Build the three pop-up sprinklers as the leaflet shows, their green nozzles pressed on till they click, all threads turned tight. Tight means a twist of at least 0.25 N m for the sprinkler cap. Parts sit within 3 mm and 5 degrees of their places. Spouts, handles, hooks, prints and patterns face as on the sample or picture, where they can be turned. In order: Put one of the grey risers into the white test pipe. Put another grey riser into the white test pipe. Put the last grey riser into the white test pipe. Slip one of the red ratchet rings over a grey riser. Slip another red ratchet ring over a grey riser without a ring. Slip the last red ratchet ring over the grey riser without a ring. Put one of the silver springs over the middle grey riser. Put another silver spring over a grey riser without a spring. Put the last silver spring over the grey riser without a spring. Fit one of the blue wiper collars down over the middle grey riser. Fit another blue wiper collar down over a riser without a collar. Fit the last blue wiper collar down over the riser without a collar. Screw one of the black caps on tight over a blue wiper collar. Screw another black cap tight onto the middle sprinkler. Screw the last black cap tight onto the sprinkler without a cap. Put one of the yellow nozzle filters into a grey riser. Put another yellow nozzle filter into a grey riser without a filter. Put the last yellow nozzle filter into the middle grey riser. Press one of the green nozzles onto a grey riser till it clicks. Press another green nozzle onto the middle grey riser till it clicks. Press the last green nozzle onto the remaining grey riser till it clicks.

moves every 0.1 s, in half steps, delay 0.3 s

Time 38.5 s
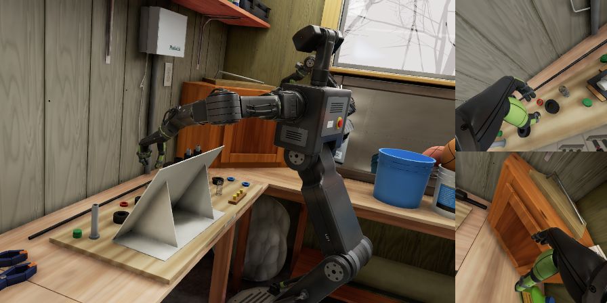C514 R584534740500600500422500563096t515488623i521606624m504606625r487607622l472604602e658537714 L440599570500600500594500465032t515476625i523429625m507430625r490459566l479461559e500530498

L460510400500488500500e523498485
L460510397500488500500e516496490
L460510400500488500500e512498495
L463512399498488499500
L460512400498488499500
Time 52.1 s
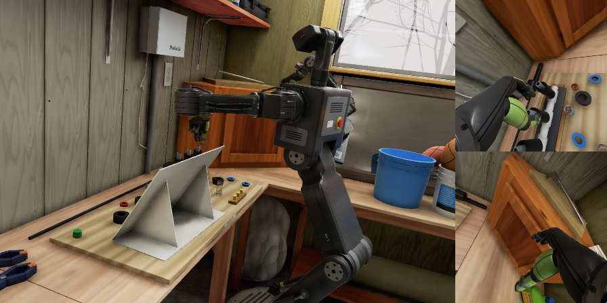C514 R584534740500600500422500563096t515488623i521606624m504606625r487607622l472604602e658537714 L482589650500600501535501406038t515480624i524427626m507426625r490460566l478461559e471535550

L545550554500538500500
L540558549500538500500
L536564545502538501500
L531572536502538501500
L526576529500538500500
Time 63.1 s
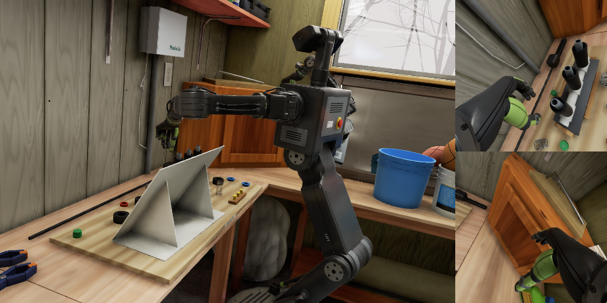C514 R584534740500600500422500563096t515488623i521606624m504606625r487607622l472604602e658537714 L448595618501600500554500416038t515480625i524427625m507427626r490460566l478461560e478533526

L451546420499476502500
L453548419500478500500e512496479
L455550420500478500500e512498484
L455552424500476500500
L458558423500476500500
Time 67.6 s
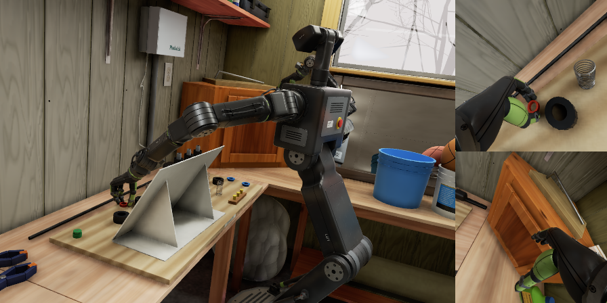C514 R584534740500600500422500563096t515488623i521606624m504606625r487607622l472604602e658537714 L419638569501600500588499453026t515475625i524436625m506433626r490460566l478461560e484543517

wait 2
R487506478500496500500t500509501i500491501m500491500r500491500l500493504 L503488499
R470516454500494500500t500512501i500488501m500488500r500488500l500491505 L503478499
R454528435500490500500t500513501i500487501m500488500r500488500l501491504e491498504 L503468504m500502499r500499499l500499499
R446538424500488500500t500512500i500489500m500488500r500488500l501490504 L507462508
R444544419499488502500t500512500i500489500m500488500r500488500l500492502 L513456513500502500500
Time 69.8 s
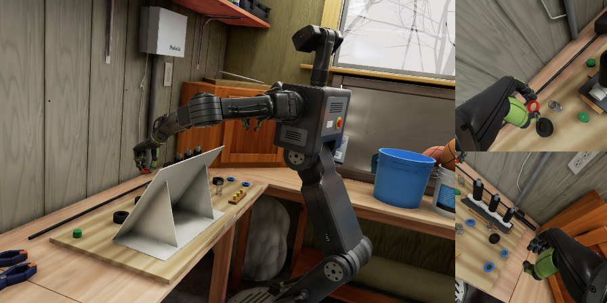C514 R537573676500600501405500531026t516529623i521569624m504572625r488574622l472576610e607560718 L435609589501600500584499446025t515474624i524436626m507432625r490459562l479460556e487535511

R448552425499486502500t500499500 L531470536500504500500
R448554425499486502500 L530470538500504500500
R448554425499488502500 L532470538500504500500
R449554428499488502500 L532472538e485494521
R449554428499486502500 L530474538500504500500e485490521
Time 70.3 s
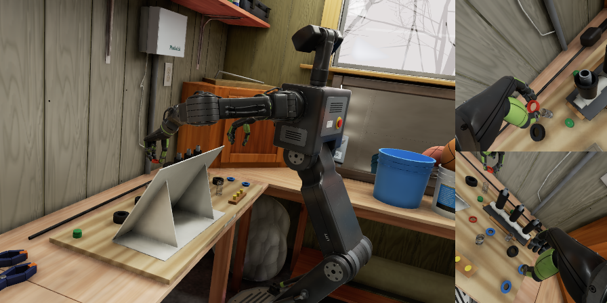C514 R521588656500600500402500519038t515521624i521573625m504574626r488574622l472576610e588570707 L442601599501600500582499443025t515474624i524436626m507432625r490459562l479460556e485535514

R447556427499486502500 L532474538
R449556428499488502500e458514446 L534478539500504500500
R449558428500488500500e459512444 L533478541500504500500i499502499m500501500
R448558429499486502500e462512441 L533482541500504500500
R450560430499486502500e465510440 L534486539500504500500
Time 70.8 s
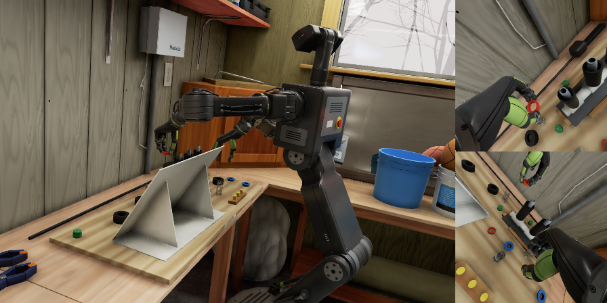C514 R506604635500600500400500506038t515520624i521573625m504574626r488574622l472576610e576577693 L450594609501600500580499441025t515474624i524436626m507432625r490459562l479460556e482534520

R452562431499488502500e458494446 L533494537
R455564437499488502500e461492447 L527502531500502500500
R463560453499490502500e476502450 L518512522
R476552468499494502500e489508459 L510514512500502500500
R490530484 L506510505
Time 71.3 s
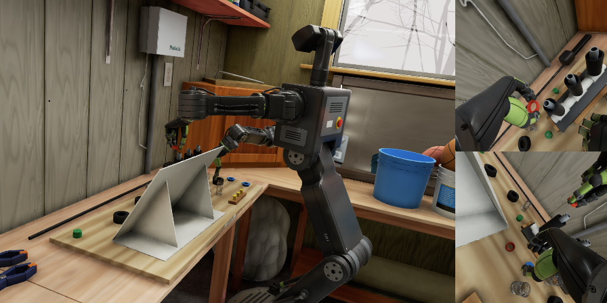C514 R492621615500600501400500494038t515520624i521573625m504574626r488574622l472576610e564579677 L458590620501600500578499438025t515474624i523436625m507432625r490459562l479460556e477534528

hold
hold
hold
hold
hold
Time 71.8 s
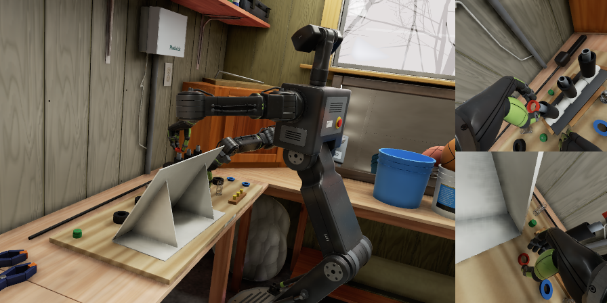C514 R486632607500600501401500489038t515520624i521573625m504574626r488574622l472576610e561580668 L460593623501600500578499437025t515474624i523436625m507432625r490459562l479460556e476535532

R504496502500498500500
hold
R504496502500500500500
hold
hold
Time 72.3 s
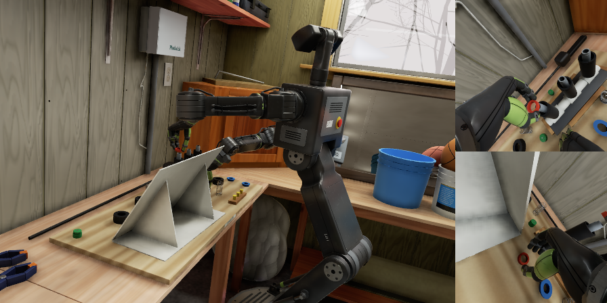C514 R486631608500600501401500488038t515520624i521573625m504574626r488574622l472576610e561580669 L460593623501600500578499437025t515474624i523436625m507432625r490459562l479460556e476535532

hold
L505500503
L508502506499500502500
L508504506
L504506504
L504508502
L503510499
L503510499
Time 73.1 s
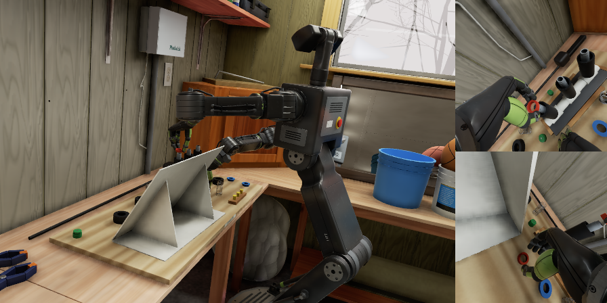C514 R486631608500600501401500488038t515520624i521573625m504574626r488574622l472576610e561580669 L461594624500600499578499437025t515474624i523436625m507432625r490459562l479460556e475536533

L503508499
L504508502
L504508502
L502508501
L503504499i500501500m499503499
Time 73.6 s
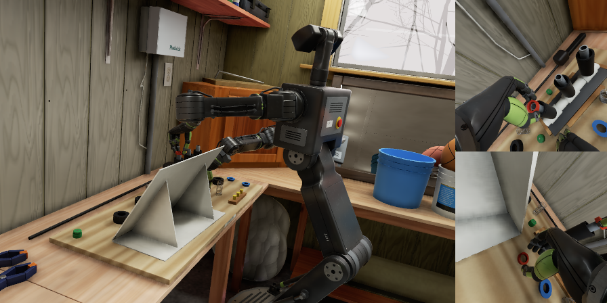C514 R486631608500600501401500488038t515520624i521573625m504574626r488574622l472576610e561580669 L461597624500600499578499437025t515474624i523436625m507432625r490459562l479460556e475537533

hold
hold
hold
hold
L502508501
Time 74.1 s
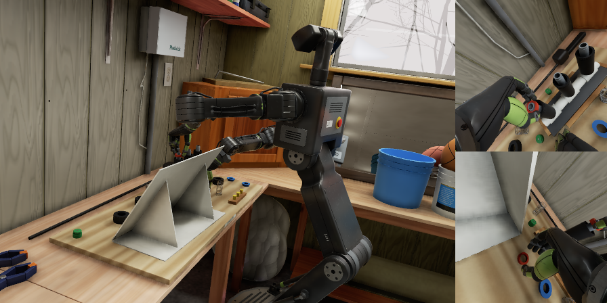C514 R486631608500600501401500488038t515520624i521573625m504574626r488574622l472576610e561580669 L461599624500600499578499437024t515474624i523437625m506432625r490459562l479460556e475538533

L502518501m500502500
L504514500t500499500m500501500
L504504500t500501500i500499500m500499500
Lt500503500i500496500m500496500
Lt500504500
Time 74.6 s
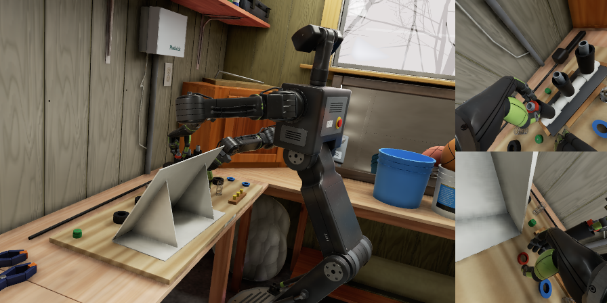C514 R486631608500600501401500488038t515520624i521573625m504574626r488574622l472576610e561580669 L461601624500600499578499437024t515474624i523437625m506433625r490459562l479460556e475539533

hold
L502498501t500501500
Li500496500r500500502l500500501
Ll500500502
hold
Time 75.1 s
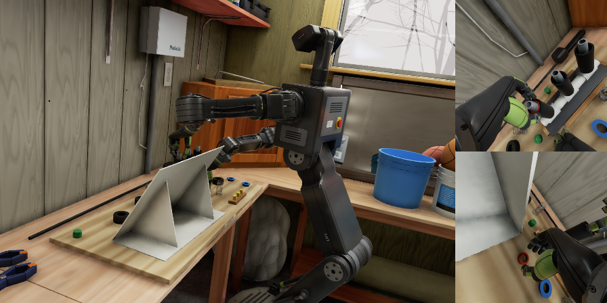C514 R486631608500600501401500488038t515520624i521573625m504574626r488574622l472576610e561580669 L461602624500600499578499437031t515478624i523434625m506429625r490459562l479460556e475539533

Lm501500500r500500502l500500502
hold
Ll500501501
Lr500501501
Rt500496501i500505501m500502500r500499499 Ll500501501
Rt500487502i501515502m500510501r500487493l501495499
Rt500476500i502522501m501521501r501470476l504477490
Rt501473498i503526498m502527500r502469456l507463469
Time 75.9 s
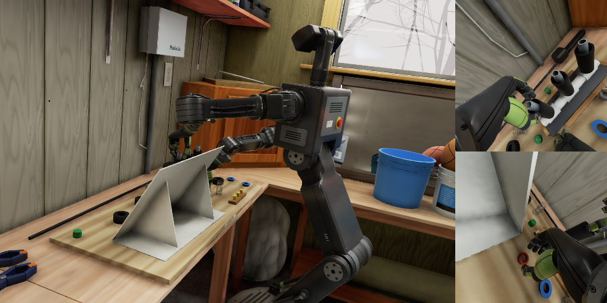C514 R486631608500600501401500488038t515520624i521573625m504574626r488574622l472576610e561580669 L461602624500600499578499437033t515478624i523430625m507429625r491459565l478461559e475539534

Rt501480497m502522499r501483459l505471455
Rr500495473l502488463
Rt500497499i500503499r501500491l500499484
Rl501500497
Rt500505501i500493501m500495499r501501496l500501497
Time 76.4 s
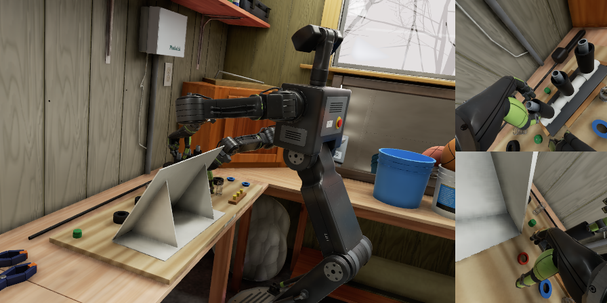C514 R486631608500600501401500488096t515491624i524603625m506602626r489540579l479539579e561580669 L461602624500600499578499437033t515478624i523430625m507429625r491460566l478461560e475539534

R500502500t500516501i500484501m500489499l500501497
R499506502t500516501i500485501m500489500
R502510501t500512500i500488500m500488500
R502510501t500512500i500488500m500488500
R502508501t500514500i500488500m500488500
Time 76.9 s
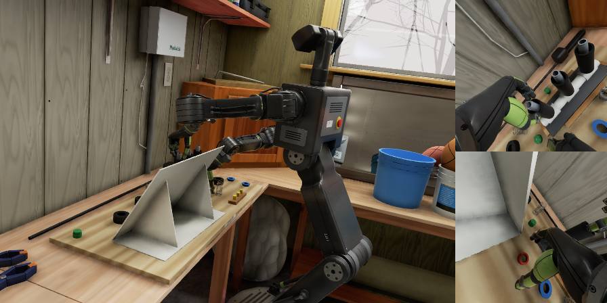C514 R486632608500600501401500488090t515494624i524597625m506600625r490540567l479539560e561580669 L461602624500600499578499437033t515478624i523430625m507429625r491460566l478461560e475539534

R503508499t500513500i500488500m500488500
R504510500t500504500i500495500m500489500
R504510500t500502500i500496500m500495500
R502510501t500498500i500499500
R502508501t500511498i499493499m500496499r500500499l500500499
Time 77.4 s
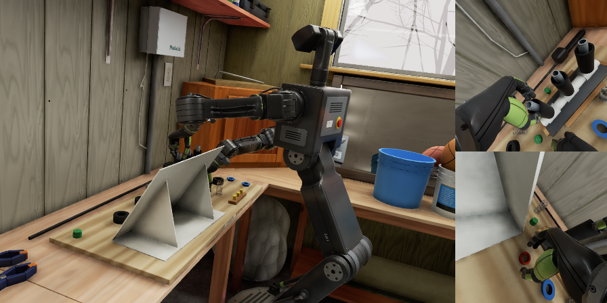C514 R485635608500600501401500488048t515516625i524577626m506581625r490540566l479539560e562581668 L461602624500600499578499437033t515478624i523430625m507429625r491460566l478461560e475539534

R502508501t500503500i500499500m500498500r499500500l501500500
R502508501t501512498i499494499m500493499r500500499l500500499
R504498502t500497501i500504501m500500501r500500501l500500501
Rt500496501
R502498501t499494501i501505501
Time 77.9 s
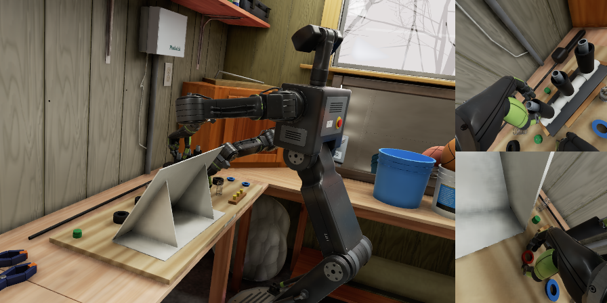C514 R485638608500600500401500488034t515523624i523570625m506573625r490540566l479539559e562582667 L461602624500600499578499437033t515478624i523430625m507429625r491460566l478461560e475539534

hold
Ri501504500r500500499
Rm500501500
Rt500506500i500495500m500494500
Ri500489500
Ri500492500
Rt500505500i500493500m500495500
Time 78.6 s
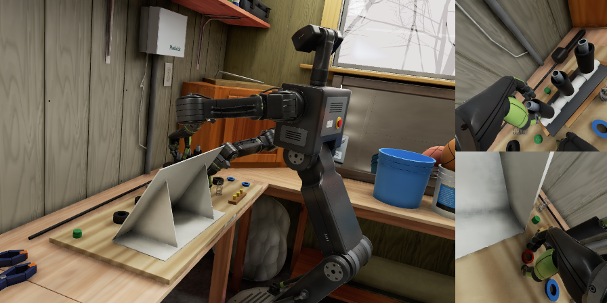C514 R486637608500600501401500488039t515520625i524575626m506573626r490540566l478539560e562582667 L461602624500600499578499437033t515478624i523430625m507429625r491460566l478461560e475539534

Rt500505500
Rt500502499i499497499m500499499l501500499
Rt500503499i499497499m500499499r500500498l501500498
Rr500500497l500500497
hold
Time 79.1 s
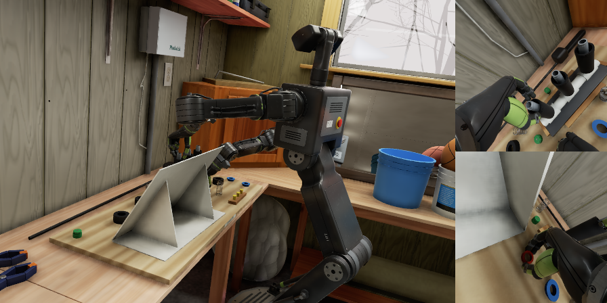C514 R486637608500600500401500488026t515526625i524566626m506566626r490540566l478539560e562582667 L461602624500600499578499437033t515478624i523430625m507429625r491460566l478461560e475539534

Rr500501498l500501498
hold
L503494499t500501500i500499500m500499500
L503470499
R502494501 L501448498500504500500
R502472501 L496448496500518500500
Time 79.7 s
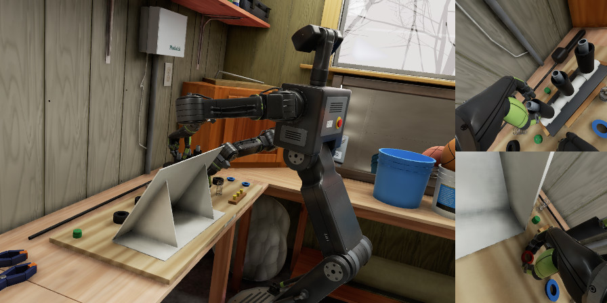C514 R486637608500600500401500488026t515525624i524566626m506566625r490541562l479540556e562582667 L461602624500600499578499437033t515478624i523430625m507429625r491460566l478461560e475539534

R498446504 L487460491500532500500
R495422511 L482468487500536500500
R492406521e479458530 L479470485500538500500
R488402534e470434543 L476472486500538500500
R481406547e470418552 L474474485500538500500
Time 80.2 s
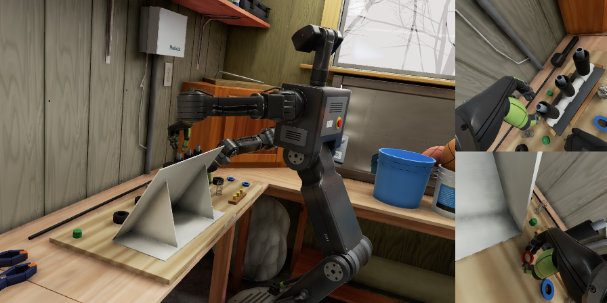C514 R485632608500600501401500488026t515525624i524565626m506566625r490541562l479540556e561580668 L460593623500600499569499428035t515478624i523429625m507428625r491460566l478461560e477535529

R478416558e476414553 L475476483500538500500
R475422564e484412550 L475478483500538500500
R472430571e496428545 L475480483500538500500
R469438576e504448538 L475484483500538500500
R467448584 L478494482500532500500
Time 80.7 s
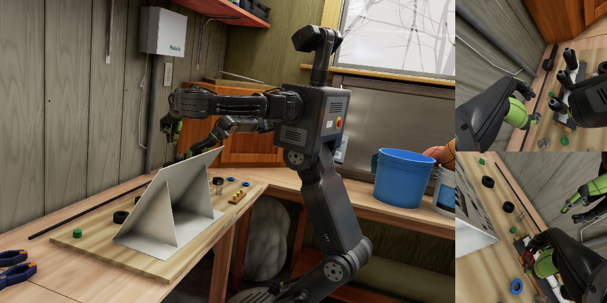C514 R481608618499600501401499488026t515525624i524565626m506566625r490541562l479540556e555563680 L452586619501600500540499408035t515478624i523429625m507428625r491460566l478461560e479532523

R467458584 L484504488500524500500
R472476573 L492504494
R480492555
R489498530
hold
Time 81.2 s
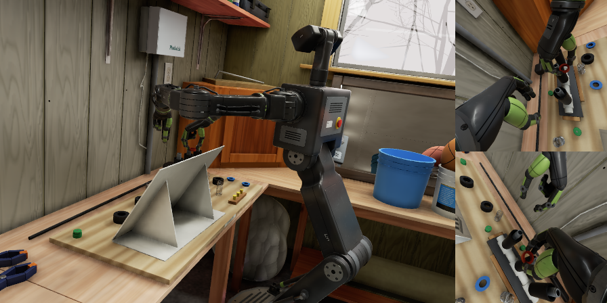C514 R471592640500600501401500488026t515525624i524565626m506566625r490541562l479540556e556549691 L445584614501600500510500401035t515478624i523429625m507428625r491460566l478461560e479532524

hold
hold
R504500500
hold
hold
